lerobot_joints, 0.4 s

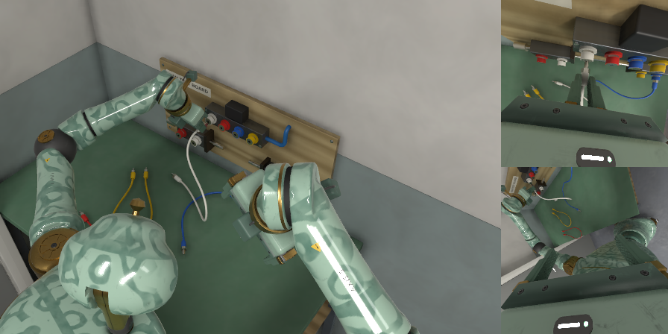R joints 145 29 -66 96 -82 111 -127, 327 -29 1326, 12 52 -85, 4 -86 -52, 110. L joints 107 74 -81 88 -129 92 -1, 583 520 1030, 49 11 -87, 22 -98 0, 12. Torso joints 248. Base. Camera 8 -418 1943, 45 55 -70, 79 -61 2
{"right_j1.pos": 145.3, "right_j2.pos": 28.9, "right_j3.pos": -66.3, "right_j4.pos": 96.2, "right_j5.pos": -82.1, "right_j6.pos": 110.6, "right_j7.pos": -126.8, "right_grip.pos": 100, "left_j1.pos": 107.2, "left_j2.pos": 74.3, "left_j3.pos": -81.3, "left_j4.pos": 87.6, "left_j5.pos": -129.4, "left_j6.pos": 91.9, "left_j7.pos": -1.2, "left_grip.pos": 11, "t1.pos": 247.5, "forward.pos": 0.0, "left.pos": 0.0, "turn_left.pos": 0.0}

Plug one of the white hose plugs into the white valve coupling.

{"right_j1.pos": 145.4, "right_j2.pos": 28.9, "right_j3.pos": -66.2, "right_j4.pos": 96.2, "right_j5.pos": -82.1, "right_j6.pos": 110.6, "right_j7.pos": -126.7, "right_grip.pos": 100, "left_j1.pos": 106.9, "left_j2.pos": 76.1, "left_j3.pos": -81.0, "left_j4.pos": 90.5, "left_j5.pos": -129.8, "left_j6.pos": 91.4, "left_j7.pos": 0.3, "left_grip.pos": 0, "t1.pos": 247.4, "forward.pos": 0.3, "left.pos": 0.1, "turn_left.pos": -0.1}
